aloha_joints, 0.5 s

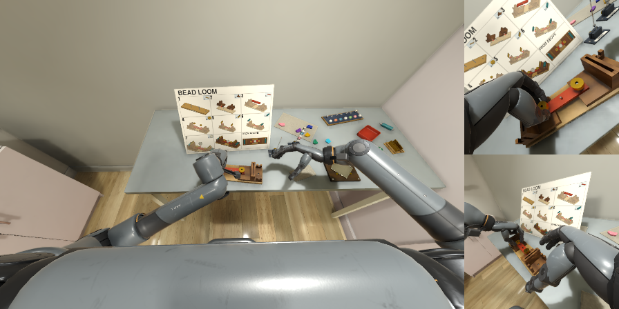R joints -15 63 -2 123 109 -52 0, 403 -203 141, -32 70 -65, 91 42 1, 84, tips 17 -4 124, 28 96 125, 6 97 125, -17 97 121. L joints 10 29 -56 119 -8 -78 57, 448 34 59, 3 1 -100, -99 13 -3, 17, tips 17 -29 123, 25 -62 124, 6 -64 124, -14 -42 57. Torso joints 728. Base. Camera 121 -2 650, 55 -1 -83, -2 -100 0
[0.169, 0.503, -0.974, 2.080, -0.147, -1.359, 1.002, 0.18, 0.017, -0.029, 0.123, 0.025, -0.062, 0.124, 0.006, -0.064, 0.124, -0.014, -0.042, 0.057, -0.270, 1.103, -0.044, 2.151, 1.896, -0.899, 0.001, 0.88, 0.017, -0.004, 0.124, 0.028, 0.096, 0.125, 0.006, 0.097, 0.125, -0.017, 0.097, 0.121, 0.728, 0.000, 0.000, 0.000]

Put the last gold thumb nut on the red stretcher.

[0.165, 0.502, -0.976, 2.072, -0.152, -1.348, 1.005, 0.03, 0.020, -0.044, 0.119, 0.024, -0.056, 0.122, 0.006, -0.056, 0.122, -0.013, -0.042, 0.057, -0.270, 1.104, -0.044, 2.152, 1.896, -0.899, 0.001, 0.88, 0.017, -0.004, 0.124, 0.028, 0.097, 0.125, 0.006, 0.097, 0.125, -0.017, 0.097, 0.121, 0.728, 0.000, 0.000, 0.000]
